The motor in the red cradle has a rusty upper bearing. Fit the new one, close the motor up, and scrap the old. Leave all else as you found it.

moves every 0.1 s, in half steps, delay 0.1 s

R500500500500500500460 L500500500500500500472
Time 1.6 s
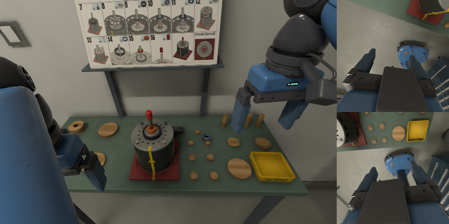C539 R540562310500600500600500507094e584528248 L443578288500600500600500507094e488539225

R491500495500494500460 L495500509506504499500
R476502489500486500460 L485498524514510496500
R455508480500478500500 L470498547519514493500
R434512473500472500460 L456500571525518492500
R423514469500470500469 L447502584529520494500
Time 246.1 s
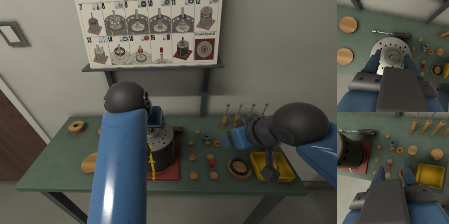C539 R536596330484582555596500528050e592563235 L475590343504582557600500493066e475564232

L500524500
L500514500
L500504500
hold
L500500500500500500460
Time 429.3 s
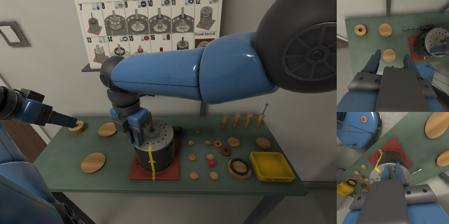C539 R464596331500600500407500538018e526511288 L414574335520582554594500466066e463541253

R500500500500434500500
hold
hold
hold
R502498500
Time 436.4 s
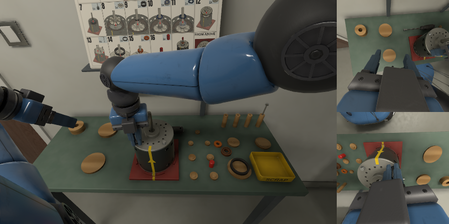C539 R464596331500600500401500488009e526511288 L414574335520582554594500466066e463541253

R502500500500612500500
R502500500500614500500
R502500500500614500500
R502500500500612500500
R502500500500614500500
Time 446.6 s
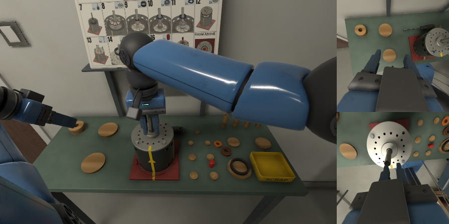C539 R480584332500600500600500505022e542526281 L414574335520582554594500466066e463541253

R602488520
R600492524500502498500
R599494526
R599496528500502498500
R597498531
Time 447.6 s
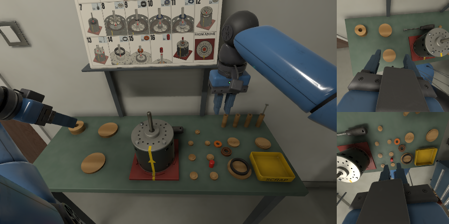C539 R534581347499600500600501501022e569537277 L414574335520582554594500466066e463541253

R589506546
R587506546500502500500
R588508548
R590510550502502498500
R588512552502502498500
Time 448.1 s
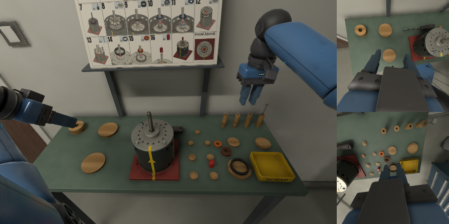C539 R557583359499600500600501500022e576535283 L414574335520582554594500466066e463541253

R584514551500502500500
R582518553500502500500
R580524553502502498500
R569534547502502498500
R556540539502502500500
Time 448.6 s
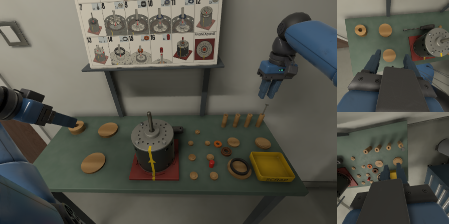C539 R583588375500600500600500498022e583529295 L414574335520582554594500466066e463541253

R534540524502502500500
R511536509
R500520502
hold
hold
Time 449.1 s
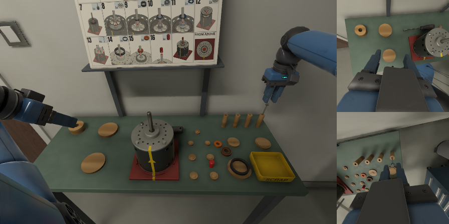C539 R591598380500600500600500497022e586525302 L414574335520582554594500466066e463541253

R500500498
hold
hold
R500500500
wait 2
R500508498
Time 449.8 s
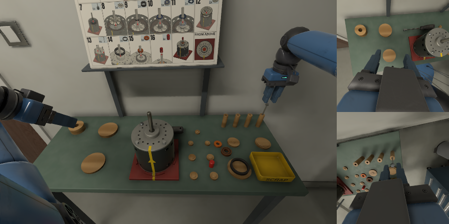C539 R591598381500600500600500497022e586525302 L414574335520582554594500466066e463541253

R502516498
R502518498
R500514500
R500508500
hold
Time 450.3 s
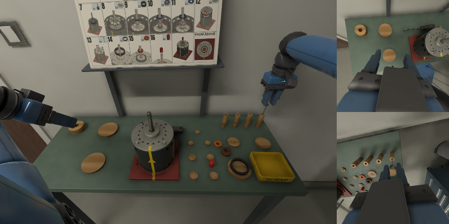C539 R591601380500600500600500497022e586524302 L414574335520582554594500466066e463541253

hold
R500500500500500500478
hold
hold
hold
hold
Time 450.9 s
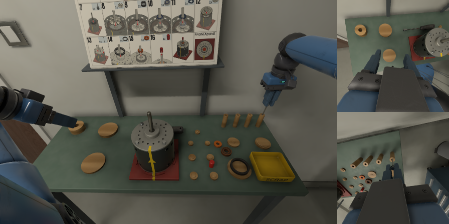C539 R591602380500600500600500497009e586524303 L414574335520582554594500466066e463541253

hold
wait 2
R500476498
R500452498
R500438500
R500430500
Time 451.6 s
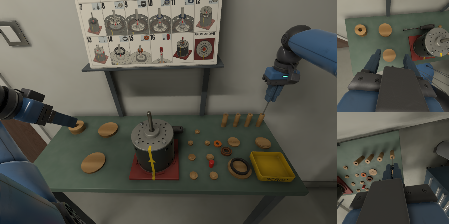C539 R591595380500600501600500497009e586525301 L414574335520582554594500466066e463541253

R500434500
R500448500
R500472500
R500492500
hold
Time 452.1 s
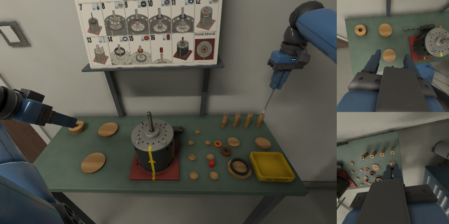C539 R591582380500600500600500497009e586526300 L414574335520582554594500466066e463541253

hold
hold
R482494486500494500500
R460490473500486500500
R434488463500482500500
R415484455500482500500
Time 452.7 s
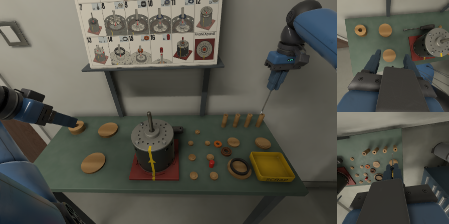C539 R585580377500600500600500504009e584528297 L414574335520582554594500466066e463541253

R407482455500482500500
R407482457500482500500
R405482459498482500500
R404482461498482500500
R402480465500482500500
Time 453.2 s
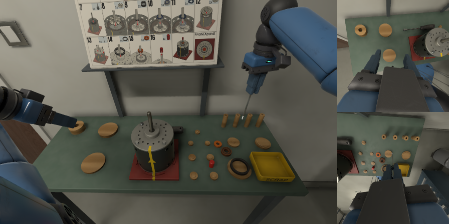C539 R562576365501600501598499519009e576533288 L414574335520582554594500466066e463541253

R402480467500484500500
R401480470498484500500
R399480474500482502500
R400478476500482502500
R400478480500482500500
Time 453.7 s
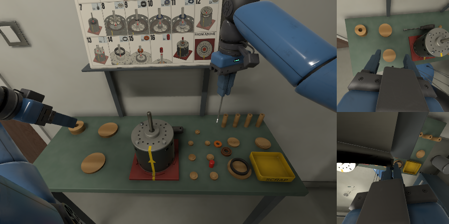C539 R532570356501600501593499537009e566532286 L414574335520582554594500466066e463541253

R400476482500480500500
R399476484500480500500
R397476488500480502500
R400476490500478502500
R406480493500476500500
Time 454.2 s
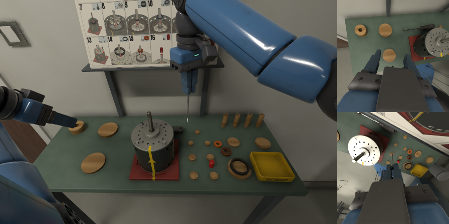C539 R503564352501600501584499554009e552526289 L414574335520582554594500466066e463541253

R417486498500478500500
R443502500500482502500
R472516500500486502500
R490512499
R500502500
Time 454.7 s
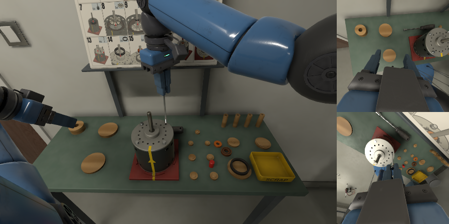C539 R487564351501600501573499568009e541518293 L414574335520582554594500466066e463541253

R502500500500500500500
hold
hold
hold
hold
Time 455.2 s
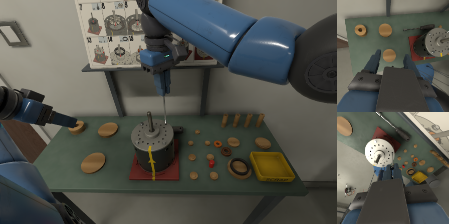C539 R487564351501600501573499568009e541518293 L414574335520582554594500466066e463541253

hold
R500506502
R500512502
R500514500
R500512500
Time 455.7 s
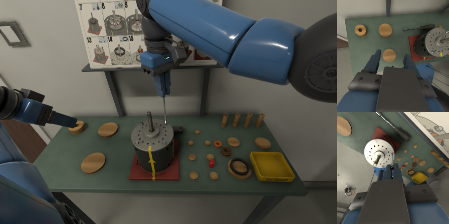C539 R487565351501600501573499568009e540518293 L414574335520582554594500466066e463541253

R500506500
hold
hold
R500518500
R500538500
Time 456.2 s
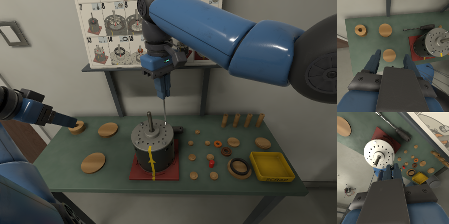C539 R487568352500600501573499568009e541518293 L414574335520582554594500466066e463541253

R500550500
R500556500
R500558500
R500556498
R502556498
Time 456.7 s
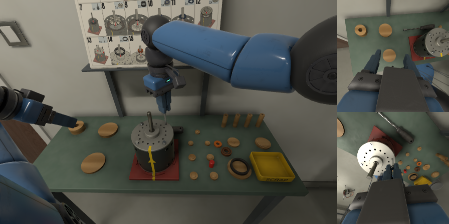C539 R487581352501600501573499568009e541519293 L414574335520582554594500466066e463541253

R500552500
R500538500
R500524500
R500518500
R500512500
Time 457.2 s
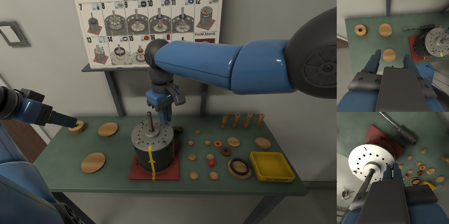C539 R487594351501600501573499568009e540517294 L414574335520582554594500466066e463541253

R500506500
hold
hold
hold
R500502500500546500500
R500502500502592502500
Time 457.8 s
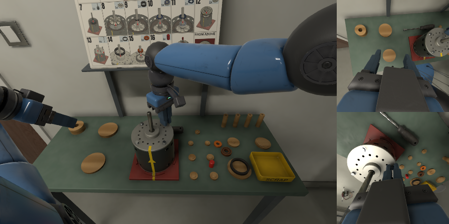C539 R487595351501600501573499568009e539517294 L414574335520582554594500466066e463541253

R500502500502608502500
R500502500500610502500
R502502500500610502500
R502502502500608502500
R502502502500608502500
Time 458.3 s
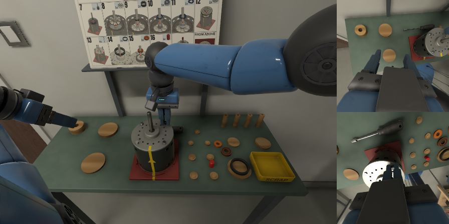C539 R487595351501600501597500477009e539517294 L414574335520582554594500466066e463541253

R502502500502610500500
R502502500502610500500
R502502500500608502500
R502502500500608502500
R502502500502608502500
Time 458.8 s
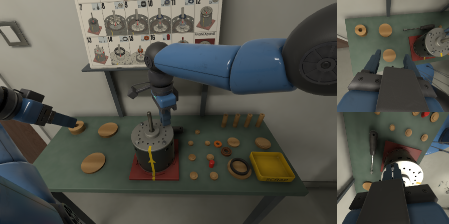C539 R487595351501600501529501404009e539517294 L414574335520582554594500466066e463541253

R502502500502608502500
R502502500500602500514
R502502500500564500509
hold
R502502500500502500500
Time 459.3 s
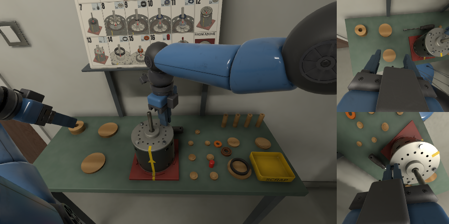C539 R487595351501600501443501418011e539516294 L414574335520582554594500466066e463541253

hold
R500496500
R498496498498492502500
R500498498498452502500
R500498500500408500500
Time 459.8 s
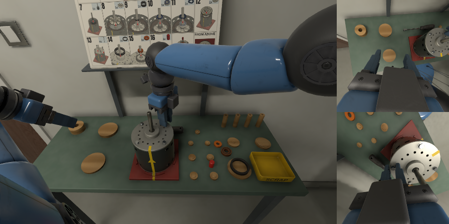C539 R487595351500600500445500417018e540517294 L414574335520582554594500466066e463541253

R500500500500390500500
R500500500500386500500
R500500500500386500500
R500500500500388498500
R500498500500388498500
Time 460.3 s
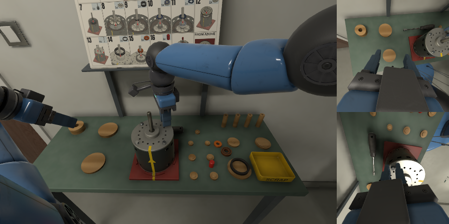C539 R487595351500600500540500408018e540517294 L414574335520582554594500466066e463541253

R500498500500386500500
R500498500500386500500
R502500500500388500500
R500500498500388500500
R500500498500386500500
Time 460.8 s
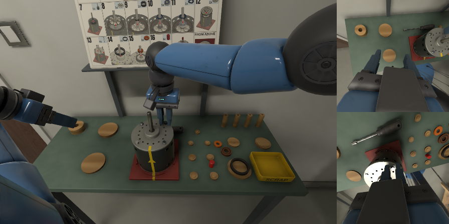C539 R487595351500600500600500492018e540517294 L414574335520582554594500466066e463541253

R500500500500386500500
R502500500500388498500
R500498500500388498500
R500498500500386500500
R500500500500386500500
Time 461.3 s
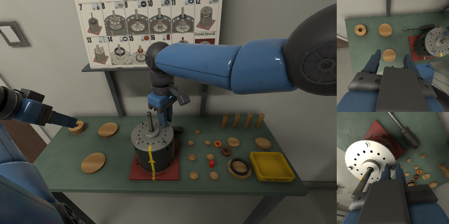C539 R487595351500600500553500585018e539517294 L414574335520582554594500466066e463541253

R502500500500386500500
R500500500500386500500
R500500500500386500500
R500498498500386500500
R500498500500388500500
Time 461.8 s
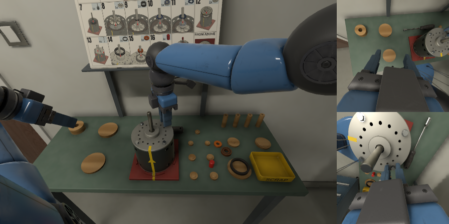C539 R487595351500600500449500586018e540517295 L414574335520582554594500466066e463541253

R500500500500388500500
R500500500500396500482
R500500500500436500500
R500498500500478500500
hold
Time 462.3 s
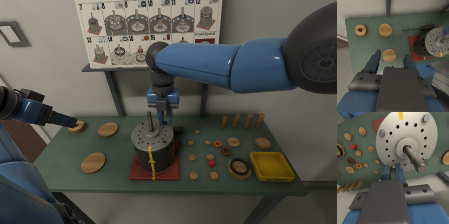C539 R487595351500600500401500513018e539516295 L414574335520582554594500466066e463541253

hold
hold
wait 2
R502500500500548500500
R502500500500596500500
R502500500500612500500
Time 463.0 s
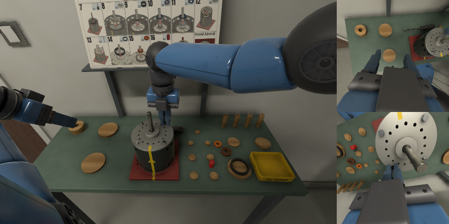C539 R487595351500600500401500514009e539516295 L414574335520582554594500466066e463541253

R500500500500612500500
R500500500500614500500
R500500500500614500500
R502500500500612500500
R502500500500612500500
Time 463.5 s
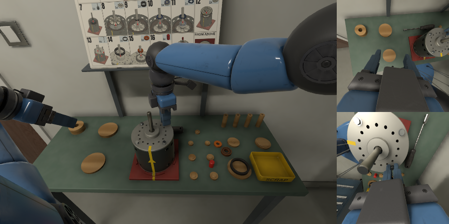C539 R487595351500600500476500597009e539516295 L414574335520582554594500466066e463541253

R502500500500614500500
R500500500500614500500
R500500500500614500500
R500500500500614500500
R502500500500614500500
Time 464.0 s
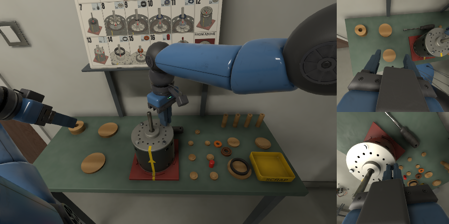C539 R487595351500600500575500566009e539517294 L414574335520582554594500466066e463541253

R502500500500612500500
R502500500500612500500
R502500500500614500500
R502500500500614500500
R500500500500614500500
